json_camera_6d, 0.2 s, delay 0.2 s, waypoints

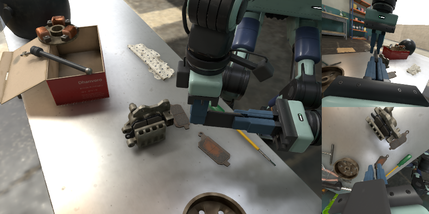R 72 13 504, -1 67 74, 12 -73 67, 13. L 155 25 507, -99 -10 7, 13 -73 67, 8. Camera 529, 1 -67 -74
{"right": {"position": [0.072, 0.013, 0.504], "rotation": [-0.993, -0.097, 0.073, 0.121, -0.731, 0.671], "gripper": 0.013}, "left": {"position": [0.155, 0.025, 0.507], "rotation": [0.017, -0.674, -0.738, 0.125, -0.731, 0.670], "gripper": 0.008}}

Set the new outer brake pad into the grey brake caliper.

{"right": {"position": [0.072, 0.013, 0.505], "rotation": [-0.992, -0.104, 0.076, 0.128, -0.731, 0.670], "gripper": 0.000}, "left": {"position": [0.154, 0.025, 0.508], "rotation": [0.018, -0.674, -0.739, 0.126, -0.731, 0.670], "gripper": 0.026}}
